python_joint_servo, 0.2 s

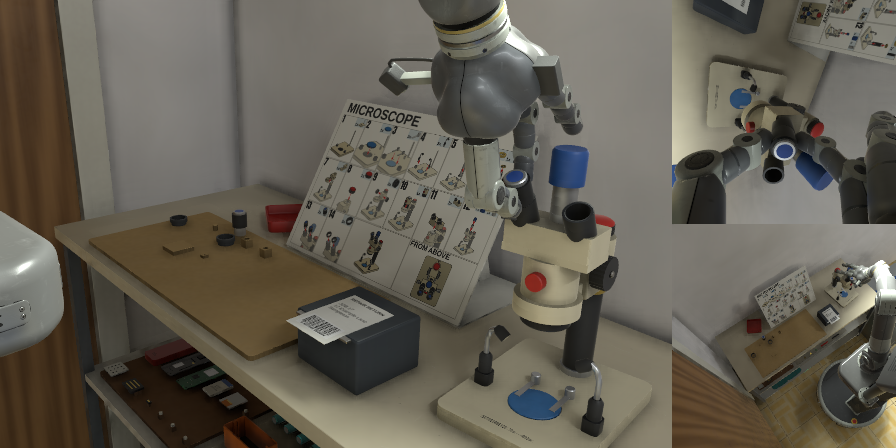R joints 14 14 -34 117 42 48 -109, 535 -307 283, 55 3 -84, 82 20 54, 22, tips 0 -24 175, 30 102 174, 0 21 178, -30 98 176. Torso joints 734. Base. Camera -58 -649 473, 66 67 -34, 71 -70 1
arm.servo_j([0.247, 0.247, -0.586, 2.036, 0.726, 0.829, -1.899])
arm.gripper.move(0.022)
arm.move_thumb(0.000, -0.024, 0.175)
arm.move_index(0.030, 0.102, 0.174)
arm.move_middle(0.000, 0.021, 0.178)
arm.move_ring(-0.030, 0.098, 0.176)
torso.move(0.734)
base.move(0.000, 0.000, 0.000)

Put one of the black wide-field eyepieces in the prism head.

arm.servo_j([0.248, 0.250, -0.585, 2.036, 0.731, 0.828, -1.903])
arm.gripper.move(0.008)
arm.move_thumb(0.000, -0.016, 0.172)
arm.move_index(0.030, 0.105, 0.172)
arm.move_middle(0.000, 0.009, 0.174)
